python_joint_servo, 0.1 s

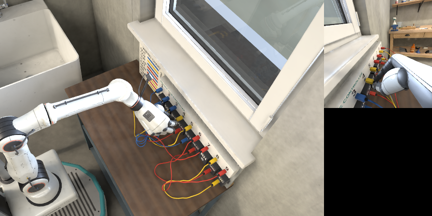R joints 3 -1 97 -64 63 104, 682 -167 187, 64 -3 -77, -4 -100 0, 0, tips 21 54 177, 23 78 179, 9 62 106, -14 57 94, -30 56 84. Torso joints 179. Base. Camera 226 -631 1248, 35 43 -83, 83 -56 7
arm.servo_j([0.060, -0.012, 1.697, -1.122, 1.101, 1.818])
arm.gripper.move(0.000)
arm.move_thumb(0.021, 0.054, 0.177)
arm.move_index(0.023, 0.078, 0.179)
arm.move_middle(0.009, 0.062, 0.106)
arm.move_ring(-0.014, 0.057, 0.094)
arm.move_little(-0.030, 0.056, 0.084)
torso.move(0.179)
base.move(0.000, 0.000, 0.000)

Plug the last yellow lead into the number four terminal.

arm.servo_j([0.060, -0.011, 1.696, -1.121, 1.101, 1.819])
arm.move_thumb(0.022, 0.066, 0.173)
arm.move_index(0.025, 0.065, 0.175)
arm.move_middle(0.009, 0.061, 0.101)
arm.move_ring(-0.014, 0.057, 0.090)
arm.move_little(-0.030, 0.056, 0.081)
